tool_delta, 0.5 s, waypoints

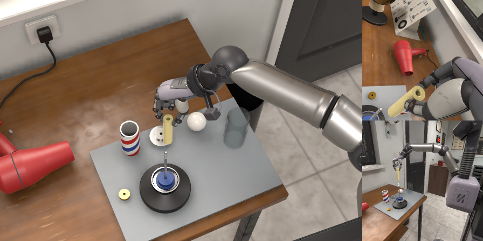R 6 1040 581, -8 97 -24, -95 0 31, 7, tips 13 25 104, 13 52 105, 6 37 53, -9 36 47. Base. Camera 1367, 3 87 49, 100 -3 0

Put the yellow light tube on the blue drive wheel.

R521496509500500500493t500510497i501489496m500499501r500500500
